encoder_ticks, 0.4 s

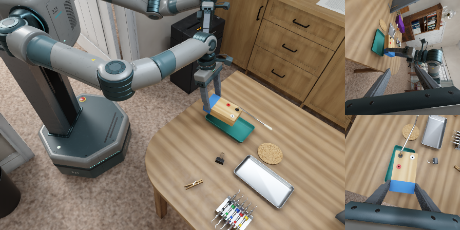R joints 90 25 -92 75 -107 86 78, 787 -195 116, 26 -15 -95, -47 -88 1, 80. L joints 59 20 -32 76 -77 76 35, 726 6 248, 3 -95 -32, -5 -32 95, 80. Torso joints 577. Camera 708 -909 891, -8 62 -78, 99 14 1
3077,2334,1006,2899,835,3022,2941,80,2721,2276,1686,2916,1167,2913,2450,80,577

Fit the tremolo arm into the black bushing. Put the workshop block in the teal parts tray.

3038,2260,996,2735,807,2980,2940,69,2721,2276,1686,2917,1168,2913,2450,80,577
